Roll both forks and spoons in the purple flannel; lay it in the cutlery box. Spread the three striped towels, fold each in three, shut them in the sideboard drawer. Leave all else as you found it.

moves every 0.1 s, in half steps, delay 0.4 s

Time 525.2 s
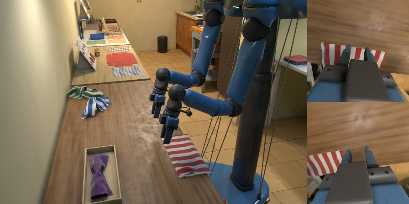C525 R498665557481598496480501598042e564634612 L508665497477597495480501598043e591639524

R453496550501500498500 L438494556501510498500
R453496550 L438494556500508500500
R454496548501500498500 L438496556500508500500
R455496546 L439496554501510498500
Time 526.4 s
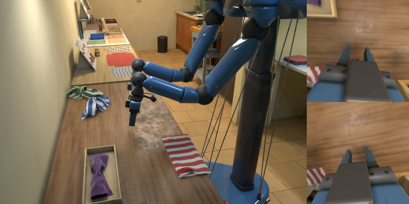C525 R468662588483599496480500598042e548629620 L469662532480598499497501600043e558624532

hold
B501495500
B504485500
B506475500
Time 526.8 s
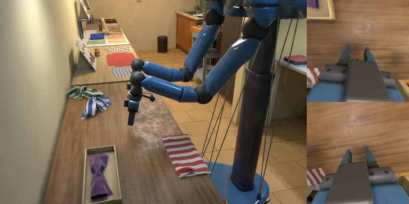C525 R468662589483599497480500598042e548629620 L469662533480598500498500600043e558624532

B508466500
B510457500
B512450500
B513445500
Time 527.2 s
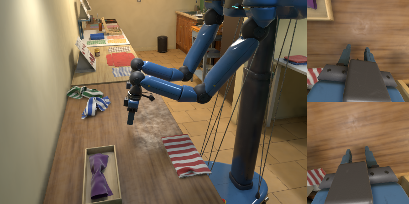C525 R465662593483598497480499598042e545629625 L467662537480598500498499600043e555624537

B515441501
B515438501
B515436500
B515437500
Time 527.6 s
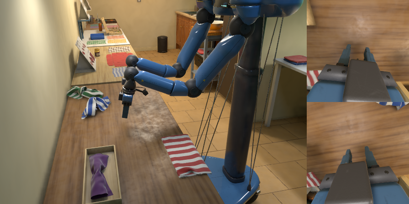C525 R457662611483599497481500598042e539629639 L458662556480598500498500600043e549624552

B515439500
B514443500
B512449501
B511456501
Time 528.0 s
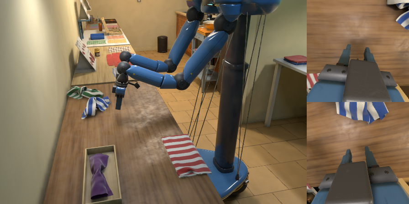C525 R443662641483599497480500598042e524629672 L445662585480598500498500600043e534624584

B509463500
B507472500
B504482500
B502492500
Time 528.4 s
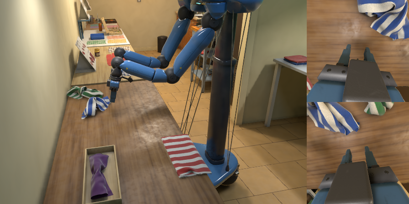C525 R433662662483599496480500598042e513629693 L434662607480598499498500600043e524624605

hold
hold
hold
hold
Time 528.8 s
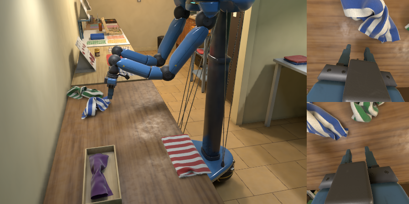C525 R429663671483599496480500598042e510629701 L431662615480598499498500600043e520624613

hold
hold
hold
hold
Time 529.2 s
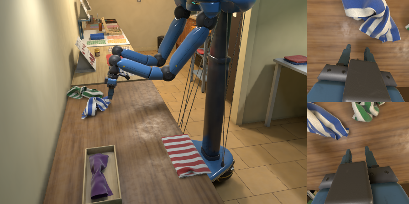C525 R430662669483599497480500598042e510629701 L431662614480598500498500600043e520624613

R503498500499500504508 L497502500500502503500
R506496502498500509500 L491504506501506506500
R511494506495498516500 L483508510501512508500
R514490508494498525500 L476514512502518511500
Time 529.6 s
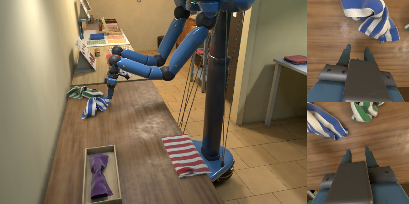C525 R430662670483599497480500598042e510629701 L431662615480598500498500600043e520624614

R518488509492498531500 L472522514502522514500
R521484508492498534500 L468526516502524517500
R524484508491498536500 L466530515503524520500
R522484507491496536500 L468532513503524520500
